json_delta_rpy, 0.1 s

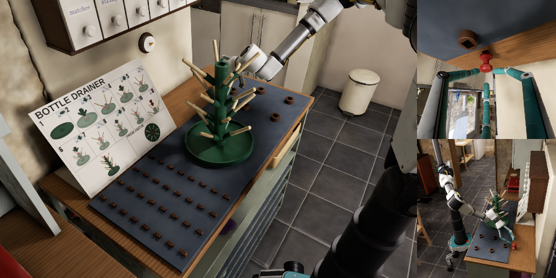R 541 -653 90, 49 -61 -62, 87 30 40, 38, tips 0 -25 199, 22 13 200, -22 13 199. Camera 333 480 723, 17 -73 -66, -97 -23 0

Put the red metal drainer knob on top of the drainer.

{"arm": {"position": {"x": 0.1, "y": -0.5, "z": 0.3}, "rotation": {"roll": 1.8, "pitch": 1.0, "yaw": -0.5}, "grip": 0.30, "thumb": {"thumb_x": 0.0, "thumb_y": -2.0, "thumb_z": 0.0}, "index": {"index_x": 2.0, "index_y": 1.0, "index_z": 0.0}, "middle": {"middle_x": -2.0, "middle_y": 1.0, "middle_z": 0.0}}}
